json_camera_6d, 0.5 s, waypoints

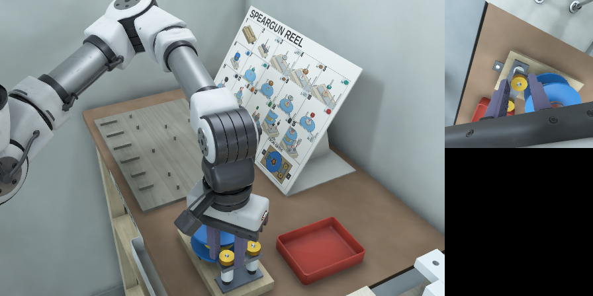R 7 167 710, 0 82 58, -90 -25 35, 31. Base. Camera 1503, 0 -81 -58
{"arm": {"position": [0.007, 0.167, 0.710], "rotation": [-0.428, 0.523, -0.737, -0.904, -0.247, 0.350], "gripper": 0.031}, "base": [0.000, 0.000, 0.000]}

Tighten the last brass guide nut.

{"arm": {"position": [0.008, 0.166, 0.710], "rotation": [-0.011, 0.580, -0.815, -1.000, -0.004, 0.010], "gripper": 0.000}, "base": [0.000, 0.000, 0.000]}
